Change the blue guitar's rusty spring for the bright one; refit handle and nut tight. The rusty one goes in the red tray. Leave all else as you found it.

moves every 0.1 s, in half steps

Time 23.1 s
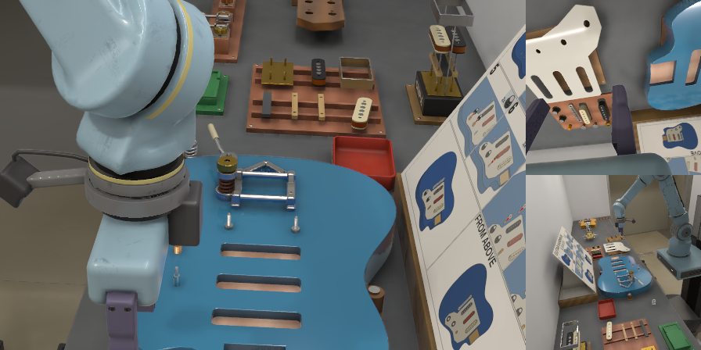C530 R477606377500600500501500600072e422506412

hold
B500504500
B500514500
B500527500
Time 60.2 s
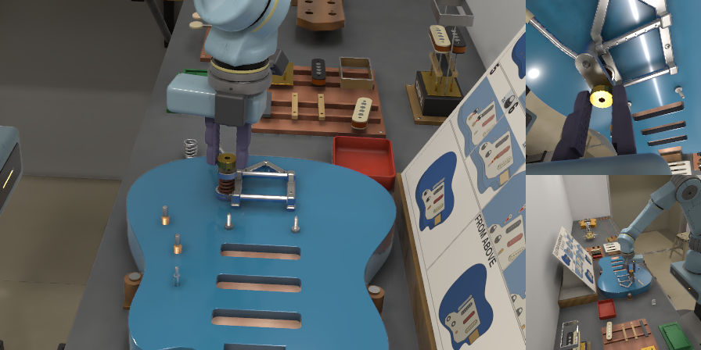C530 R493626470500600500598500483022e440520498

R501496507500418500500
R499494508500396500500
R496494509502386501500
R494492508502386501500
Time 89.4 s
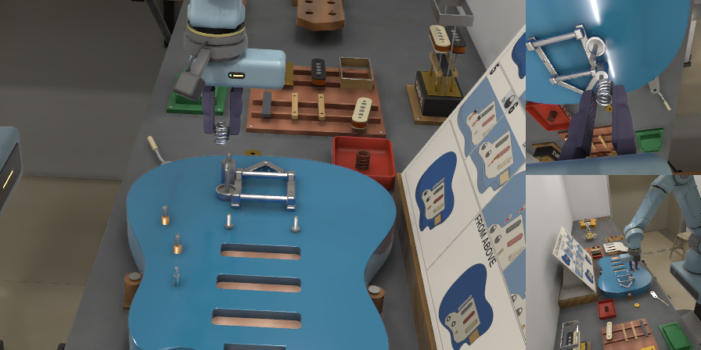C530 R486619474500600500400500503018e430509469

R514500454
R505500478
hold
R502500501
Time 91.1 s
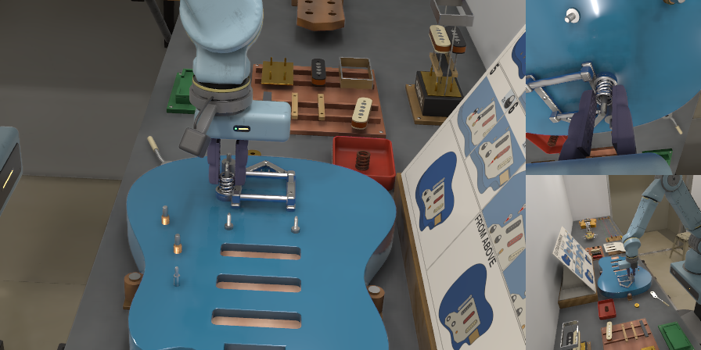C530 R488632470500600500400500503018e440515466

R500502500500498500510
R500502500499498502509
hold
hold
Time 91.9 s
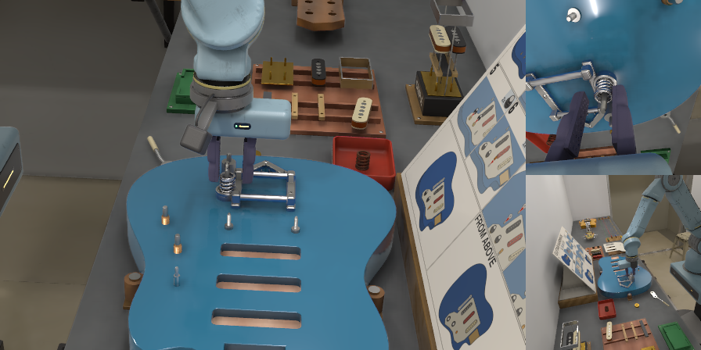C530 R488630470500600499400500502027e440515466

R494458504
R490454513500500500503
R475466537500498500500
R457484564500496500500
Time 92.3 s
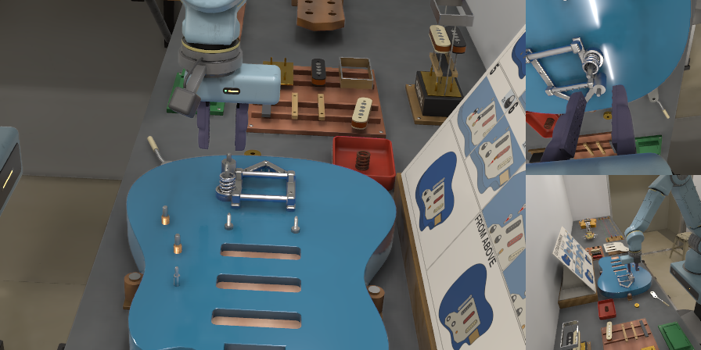C530 R483622476500600499400500501030e432510468

R450500581500494500500
R446510584500494500500
R446526584500494500500
R449542578500494500500
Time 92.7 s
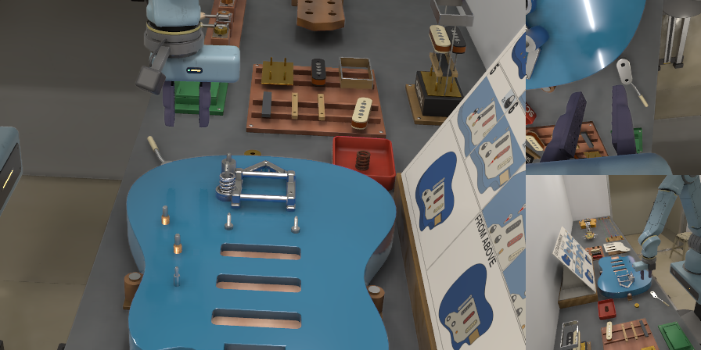C530 R472626494500600499400500496030e428508476

R459560561502494501500
R469572546
R484564526
R493546510
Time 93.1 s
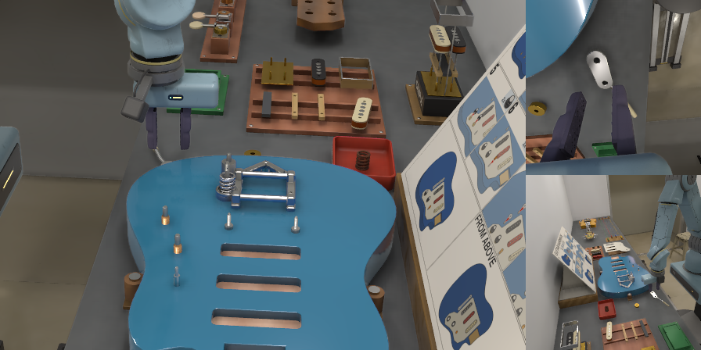C530 R466640503500600500400500494030e436514485

R498522499
hold
R500500500
hold
R500502500
R502512501498498499500
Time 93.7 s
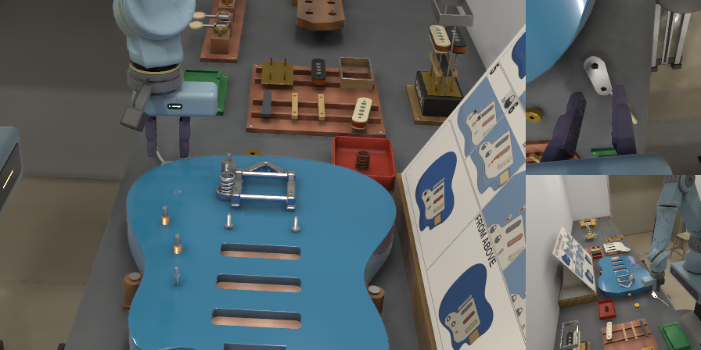C530 R466642502500600500400500494030e439516487

R503526499
R503532499500498500500
R501530498
R502518501
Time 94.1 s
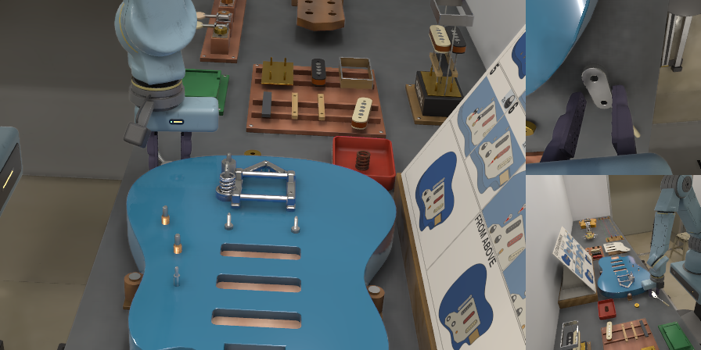C530 R466648502500600500400500493030e444520490

R504506502
R504500500
hold
hold
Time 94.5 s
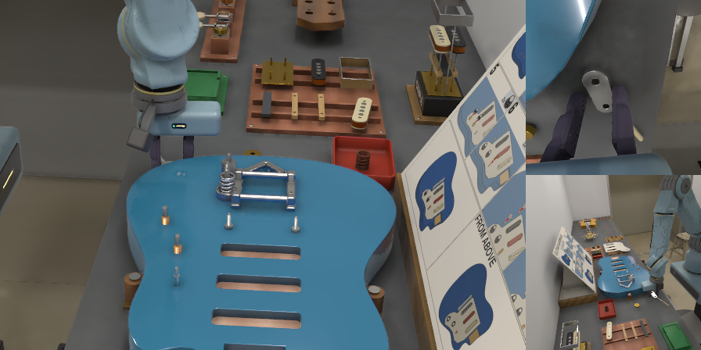C530 R467649502500600500400500493030e445521490

R500500500500500500483
hold
hold
hold
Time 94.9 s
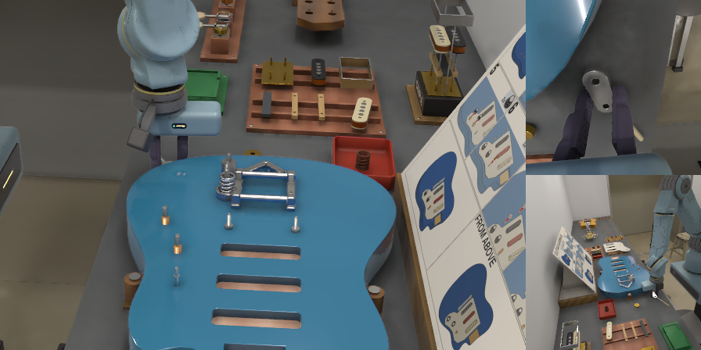C530 R467649502500600500400500493021e445521490

hold
hold
hold
hold
R498482499
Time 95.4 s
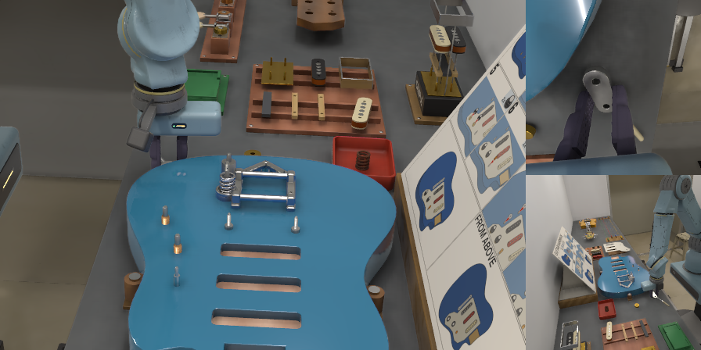C530 R467649502500600500400500493021e445521490

R500462500
R502432496
R508412491e431450464
R519408476500502500500
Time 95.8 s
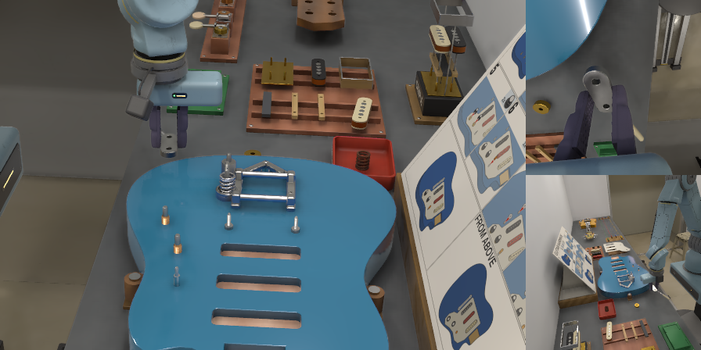C530 R468635501500600500400500493021e434512484

R533420458500504500500
R547446437499506502500
R555472423499508502500
R561492420500508500500
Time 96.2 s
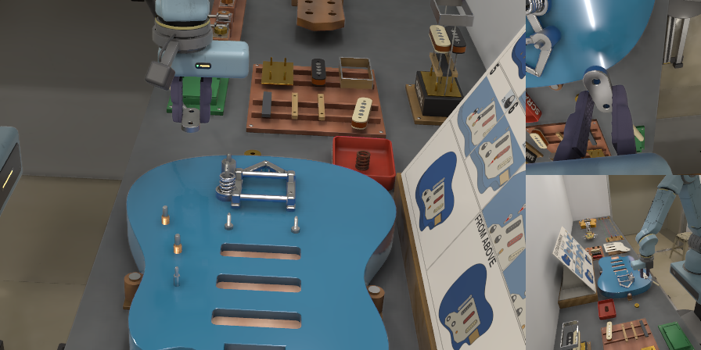C530 R477623489500600499400500497021e428509475

R557502422500508500500
R543508440500506500500
R529510463500504500500
R512504483
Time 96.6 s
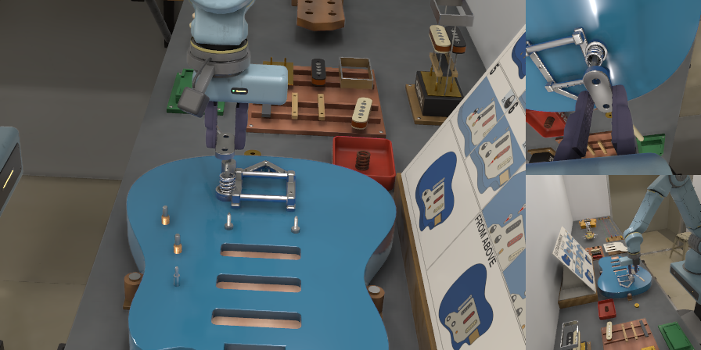C530 R487624476499600500400499502021e434512468

hold
R500500500
hold
hold
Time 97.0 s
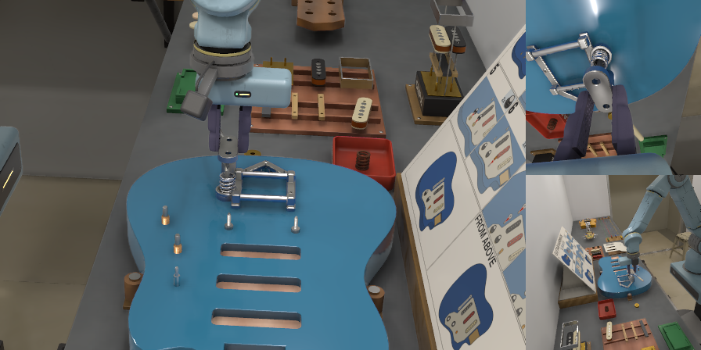C530 R487624475499600500400499502021e435512468

hold
R499502502501502498500
R499506502
R500508500500502500500
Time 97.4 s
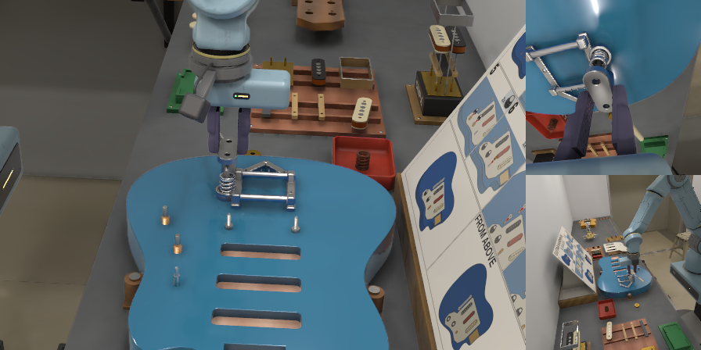C530 R487625475500600500400500503021e435512468

R500510500
hold
hold
hold
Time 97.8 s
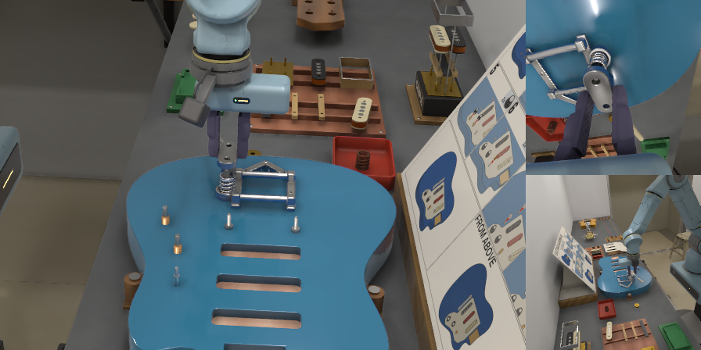C530 R487626475500600500400500504021e436513468

R500508500
R500514500
R500518500
R500516500
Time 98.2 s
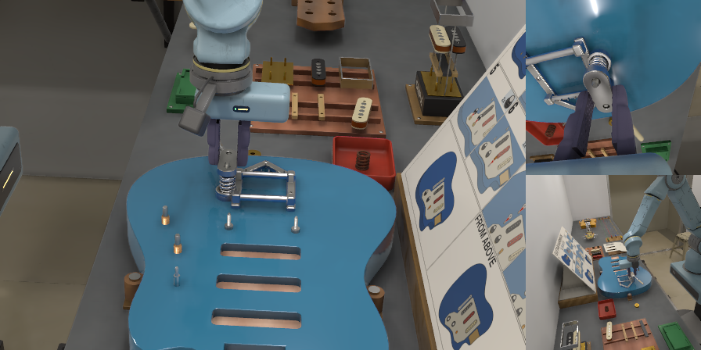C530 R487629475500600500400500504021e438514468

R500510500
hold
hold
R500502500500500500510
R500502500500500500508
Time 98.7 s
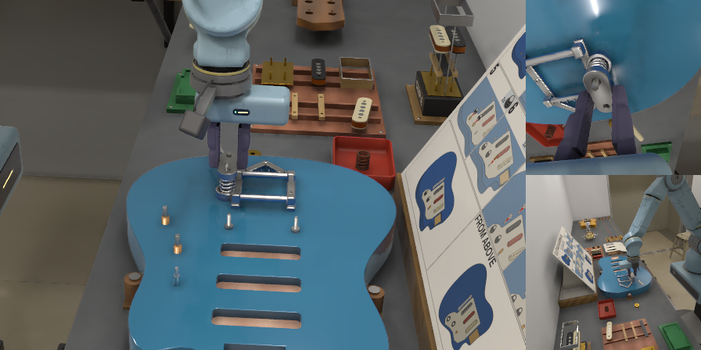C530 R487630475500600500400500504021e438514468

hold
R500502500
hold
R500500500
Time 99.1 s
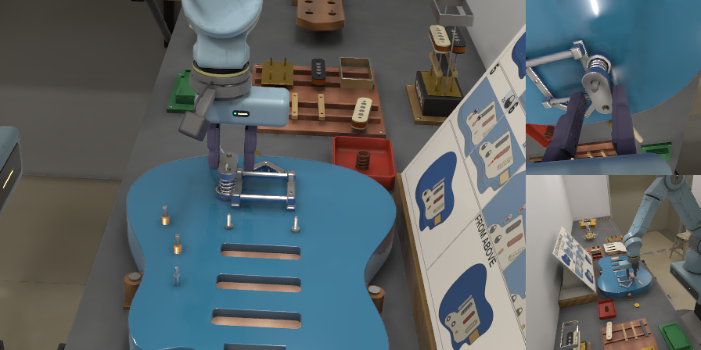C530 R487630475500600500400500504029e439514468

hold
hold
R497488501
R495474502
R498466510500496500500
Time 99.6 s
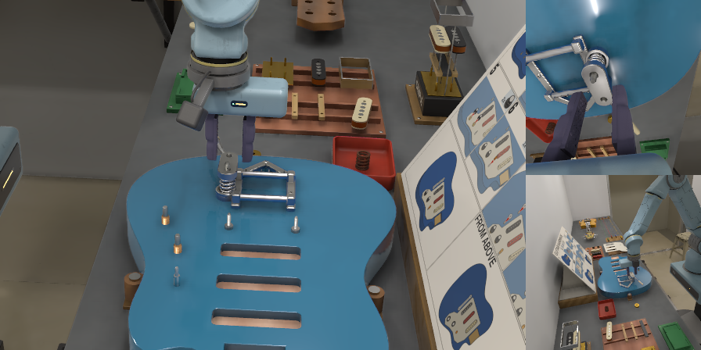C530 R487626476500600500400500503029e436513468

R505466524500492500503
R512476553500486500503
R516490579500480500500
R519506593500476500500
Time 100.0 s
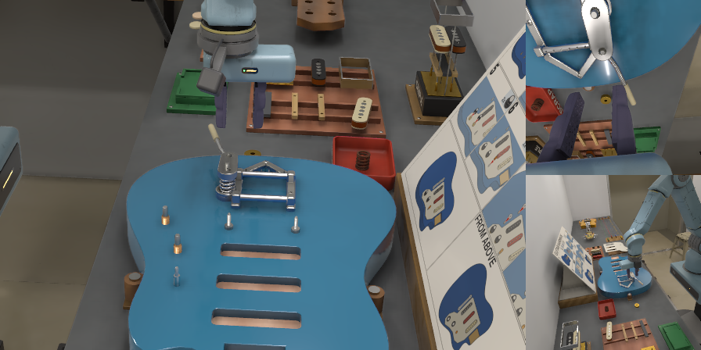C530 R489622489500600500400500491032e435512472

R517514592500474500500
R517526588500474500500
R517542581500478500500
R515562567500482500500
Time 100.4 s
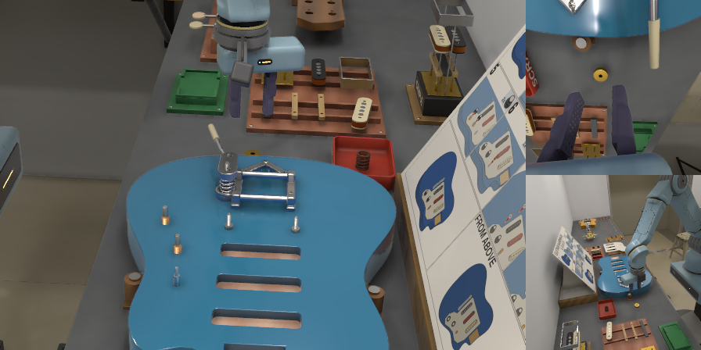C530 R493630508500600499404500473032e443518481

R510570548500486500500
R505558524
R501540507
R500520500
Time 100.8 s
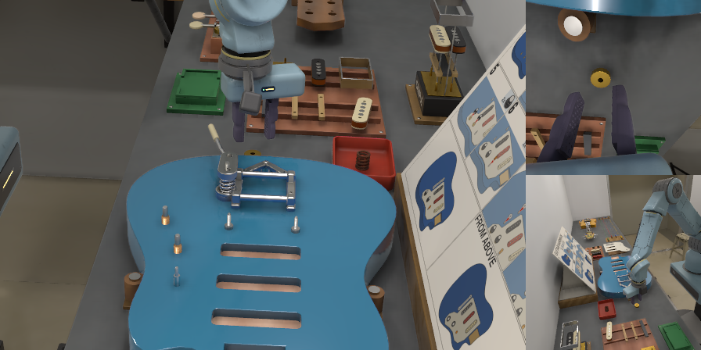C530 R494641512500600499405500469032e451525487

hold
hold
hold
R500512500
R500526500
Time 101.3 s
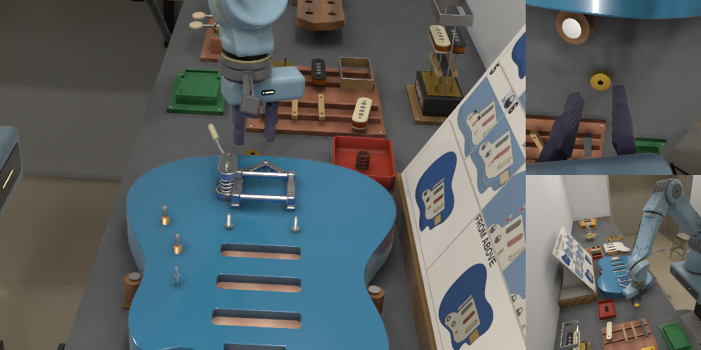C530 R494642512500600500405500469032e452526487

R500532500
R502528501
R504518502
R504506502
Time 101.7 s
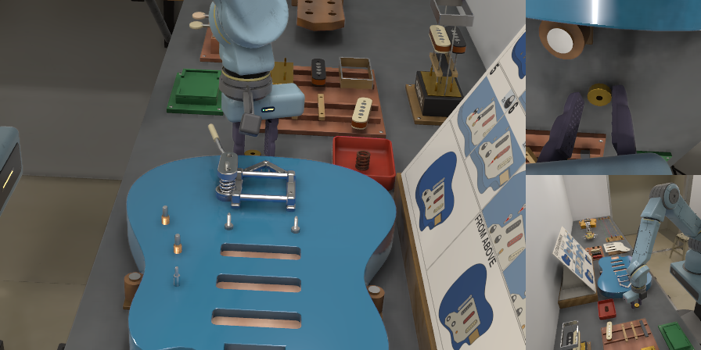C530 R494648512500600499405500469032e455530489

R504500502
hold
R500500500
R498500499500498500482
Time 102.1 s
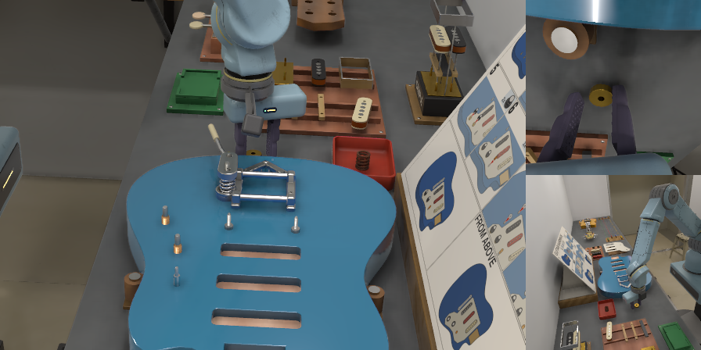C530 R495648512500600499405500469032e456530489

hold
hold
hold
hold
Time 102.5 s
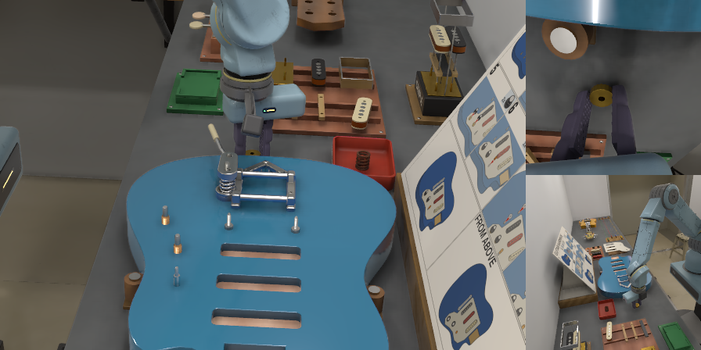C530 R495648512500600499405500468023e456530488

hold
hold
hold
R500480500
R501456498e475474493
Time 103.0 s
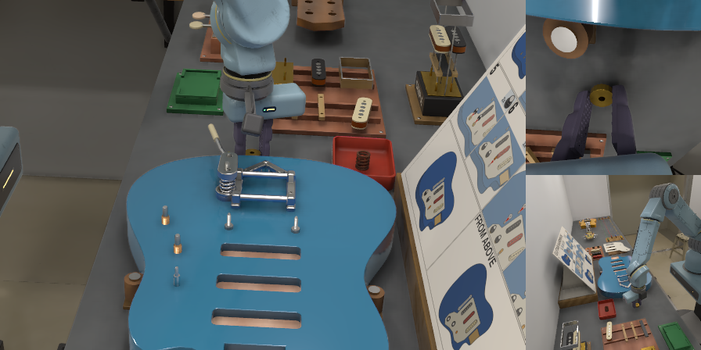C530 R495646512500600499405500468022e455529488

R499426493500498500500e458458482
R499408482502492501500e448448469
R493410456502482501500e447450451
R490430432500472500500
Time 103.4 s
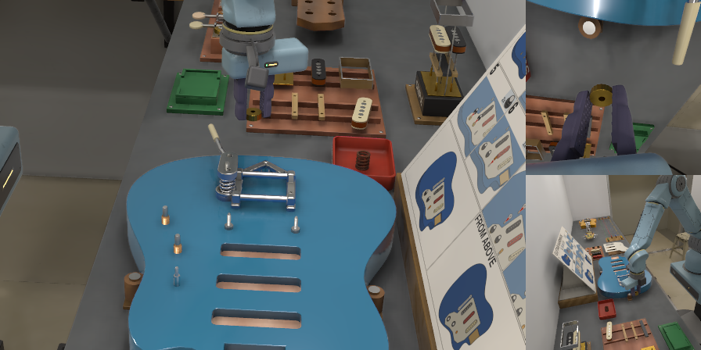C530 R494628508500600500408500462022e444519481

R488454416500466500500
R488474412500464500500
R487490409500462500500
R486498411500462500500
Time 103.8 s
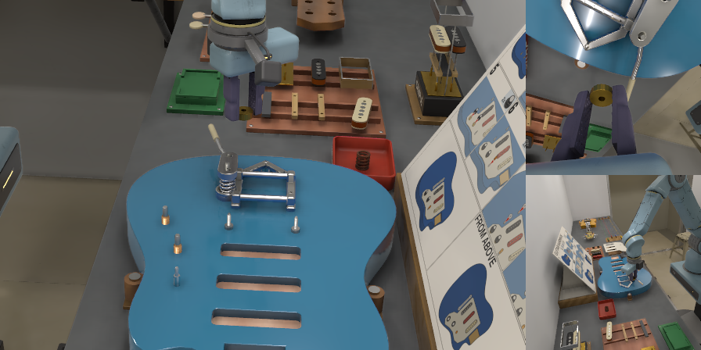C530 R491622489501600500421501438022e437513468

R487502409500462500500
R489504415500464500500
R491506431500470500500
R493508451500480500500
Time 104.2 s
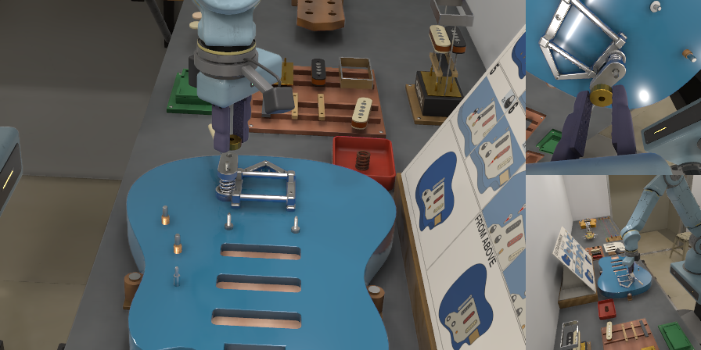C530 R489622471501600500440501420022e434513458

R497506477499490502500
R499502493
hold
hold
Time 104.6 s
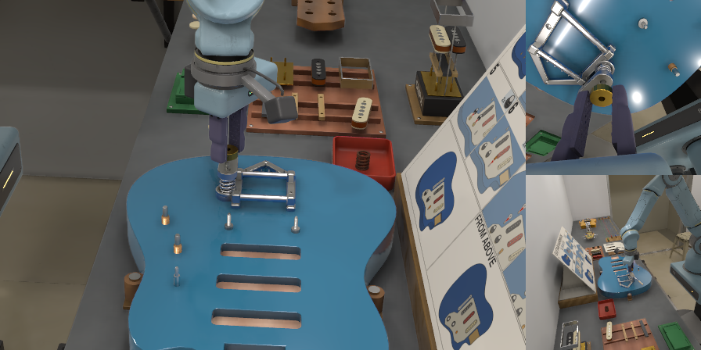C530 R488623467500600500444500417022e434513456

R499504502
R501508503
R502510501
R500508500
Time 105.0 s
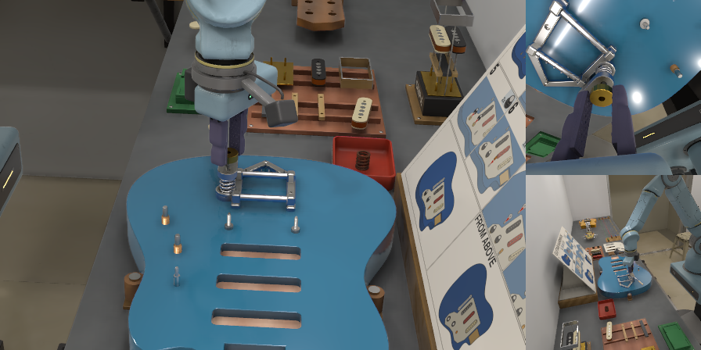C530 R488625468500600500444500417022e435514456

R498508499
R500510500
hold
hold
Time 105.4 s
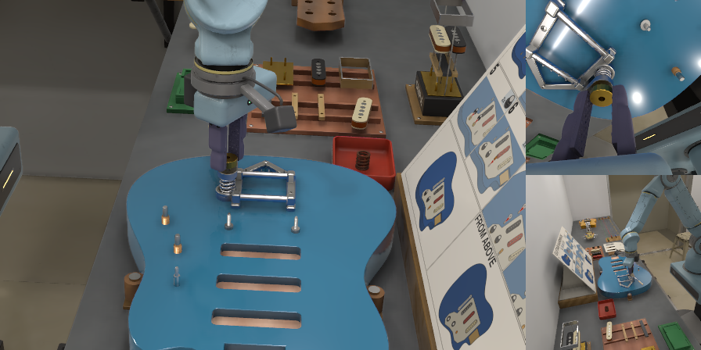C530 R488626468500600500444500417022e436514456

R499502502501526498500
R497502503500554500500
R495502507500582500500
R496502509500606500500
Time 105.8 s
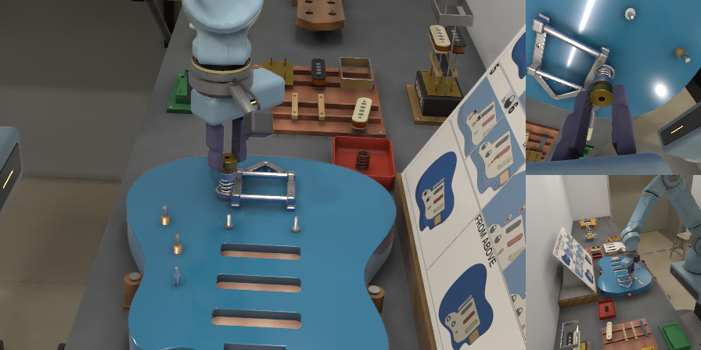C530 R487626468500600500418500443022e436513459

R498502510499616502500
R500502511497616501500
R502502512497616501500
R504502511500616500500e504500547
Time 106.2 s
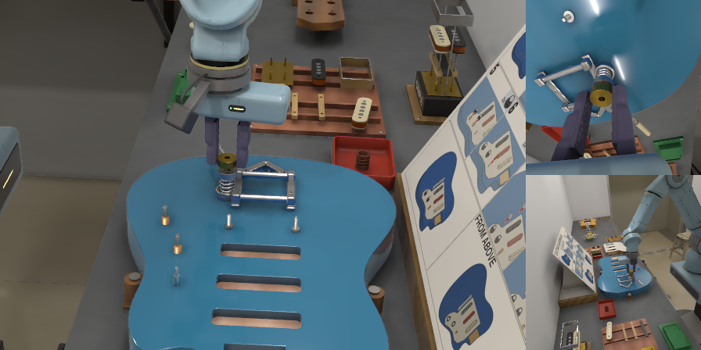C530 R487626471500600500404500527022e435512468

R507502509500616500500
R509502508499618502500
R510502507499618502500
R511502505500616500500
